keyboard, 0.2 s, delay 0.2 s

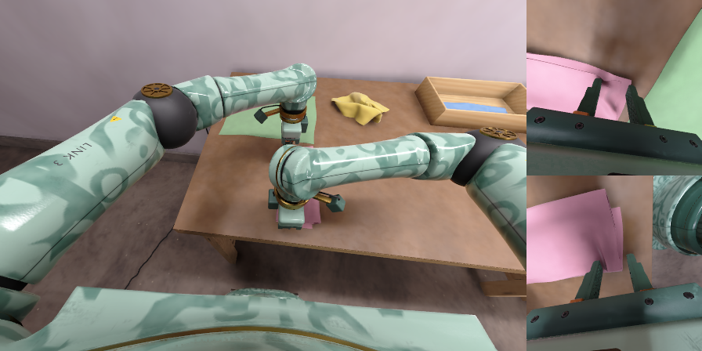R 56 455 173, 1 100 3, -5 3 -100, 38. L 74 457 396, 0 100 -4, 4 4 100, 38. Base. Camera 482, 0 84 54, 100 0 0

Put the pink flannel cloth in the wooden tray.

R> a1 f2 w2 L> f2 w3 z3
